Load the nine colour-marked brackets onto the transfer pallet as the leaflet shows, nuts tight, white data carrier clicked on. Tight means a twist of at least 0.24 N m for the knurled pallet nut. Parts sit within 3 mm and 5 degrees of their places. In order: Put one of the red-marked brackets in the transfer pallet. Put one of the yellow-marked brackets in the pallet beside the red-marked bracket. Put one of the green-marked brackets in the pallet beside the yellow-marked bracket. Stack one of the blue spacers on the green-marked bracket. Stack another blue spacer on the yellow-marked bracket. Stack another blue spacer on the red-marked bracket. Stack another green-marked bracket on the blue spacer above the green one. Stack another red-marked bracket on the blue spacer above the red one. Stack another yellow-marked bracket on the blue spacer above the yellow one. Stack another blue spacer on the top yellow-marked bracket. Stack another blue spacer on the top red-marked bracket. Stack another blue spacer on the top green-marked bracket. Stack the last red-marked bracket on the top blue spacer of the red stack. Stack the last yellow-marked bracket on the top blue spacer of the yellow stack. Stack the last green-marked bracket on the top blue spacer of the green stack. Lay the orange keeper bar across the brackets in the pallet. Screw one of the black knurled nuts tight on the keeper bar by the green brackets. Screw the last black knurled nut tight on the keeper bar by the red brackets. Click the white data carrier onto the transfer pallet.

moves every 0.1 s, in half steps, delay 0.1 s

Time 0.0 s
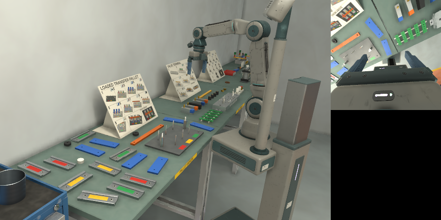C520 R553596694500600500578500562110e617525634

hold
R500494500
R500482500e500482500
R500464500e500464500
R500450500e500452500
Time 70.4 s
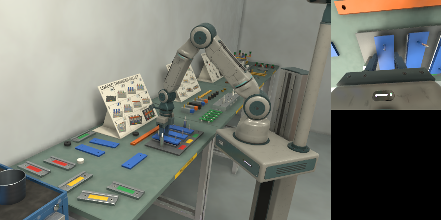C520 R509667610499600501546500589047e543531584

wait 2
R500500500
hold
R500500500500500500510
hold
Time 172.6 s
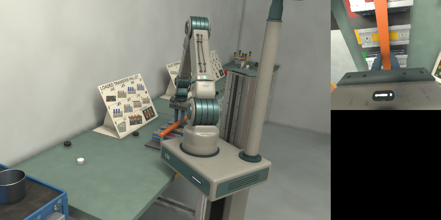C520 R529655639499600500411500546023e537524590

R501510498
R500510500
hold
hold
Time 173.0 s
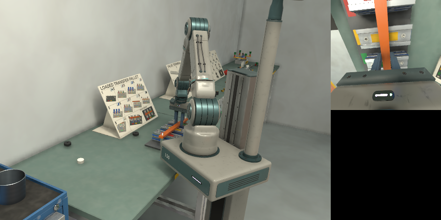C520 R529658639500600500411500546023e537525591

hold
hold
R498502499500500500510
hold
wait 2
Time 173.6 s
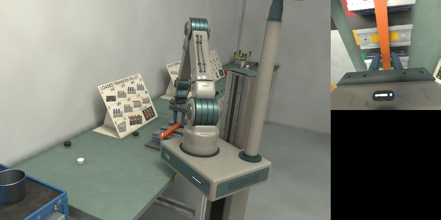C520 R529658639500600500411500546033e537525591

R501496498
R494478498500502500500
R482462497500504500500
R458460496500516500500
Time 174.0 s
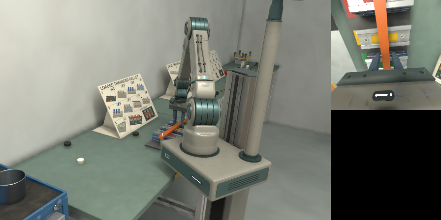C520 R528655639499600500412500547033e537524590

R437472491500528500507
R422488489500536500500
R420502488500538500508
R420512488500540500500
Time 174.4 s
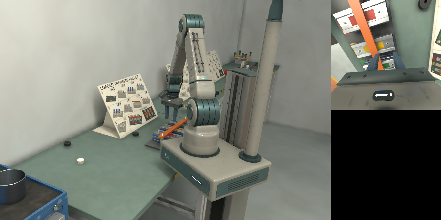C520 R515651637499600500423499563048e530522585

R422516489500540500500
R420518488500540500500
R423520487500540500500
R423520487501540498500
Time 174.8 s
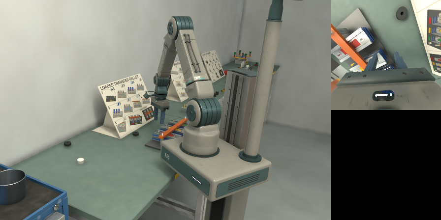C520 R499654635499600500443500582048e518524585

R422520489500540500503
R422520489500540500500
R424522490500540500500
R428524490500536500500
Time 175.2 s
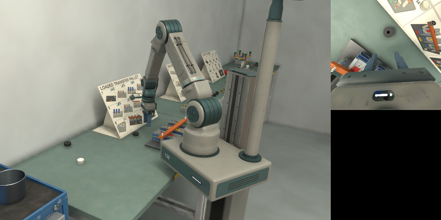C520 R483658632500600500469500595051e506529583

R435526490500532500500
R453526493500524500500e454526491
R467526495500514500500
R484516498502506501500
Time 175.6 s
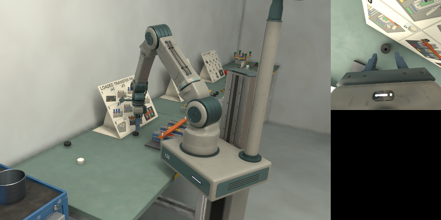C520 R471664631500600500489500599051e494536582

R494506498
hold
hold
hold
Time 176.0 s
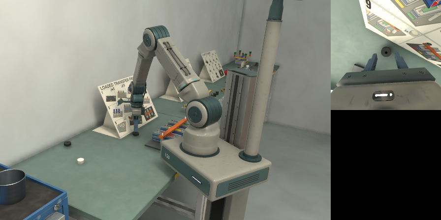C520 R470665630500600500490500600051e493536581

R500516500
R500530500
R500540500498500499500
R499534502
R502524501
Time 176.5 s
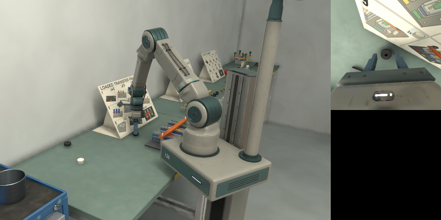C520 R470671630500600500490500600051e491541585

R500512500
hold
hold
R500500500500500500460
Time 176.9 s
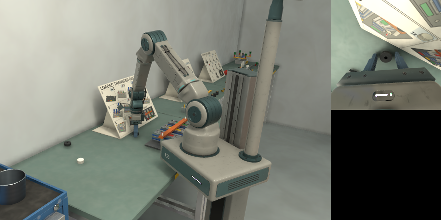C520 R470673630500600500490500600051e491542585

R500500500500500500460
R500500500500500500467
hold
R500498500
R506480500
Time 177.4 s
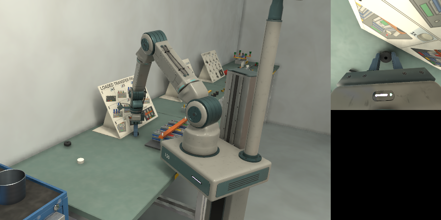C520 R470673631500600500490500600031e491542585

R514458504500502500500
R537440515500508500500
R561436526500516500500
R580444536500520500500
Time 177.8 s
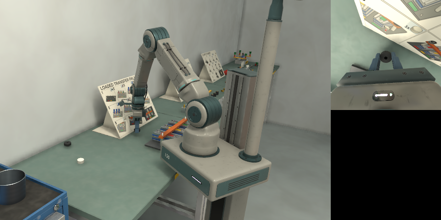C520 R473666632500600500492500600031e494537583

R592454539500522500500
R598464541500522500500
R598470541500522500500
R600474542500522500500
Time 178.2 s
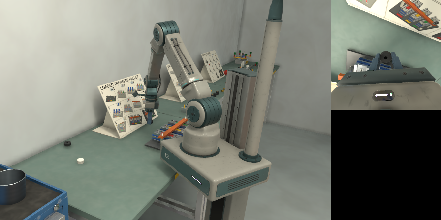C520 R493655640500600500509500600031e508529585

R600474542500522500500
R600472542501522498500
R600472542499522497500
R600474542500522500500
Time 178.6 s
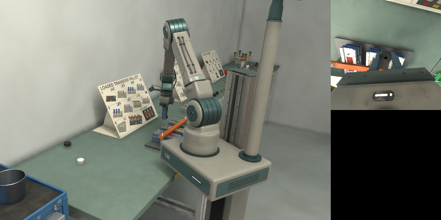C520 R514650648500600500524500597031e517527588

R600478542500522500500
R592488539500520500500
R579498535500516500500
R555512523500510500500
